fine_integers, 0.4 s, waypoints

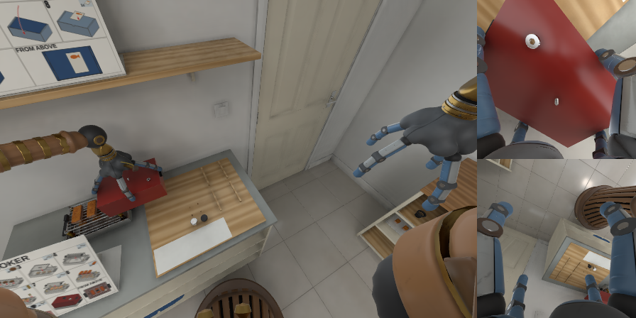R 355 -479 528, 0 0 -100, 0 100 0, 195, tips 0 -110 179, 109 0 179, 0 109 179, -109 0 179. L 641 443 213, 0 0 -100, -94 -34 0, 174, tips 0 97 179, 141 0 161, 0 -96 179, -141 0 161. Base. Camera 114 -9 904, 66 -8 -75, -12 -99 0
35516,-47942,52833,-3,31388,-9,19540,0,-10959,17893,10940,2,17898,2,10940,17898,-10940,3,17898,64115,44283,21289,-25667,18113,-78,17407,0,9727,17948,14114,-41,16087,-8,-9639,17926,-14148,-8,16093,0,0,0

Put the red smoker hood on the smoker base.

35523,-47909,52960,-3,31395,-6,19540,0,-10955,17894,10935,2,17900,2,10935,17900,-10935,2,17900,60215,58520,23781,-25680,18060,7,15923,0,6472,18097,13409,-11,16619,-5,-4606,17803,-13452,16,16626,13,-8,0
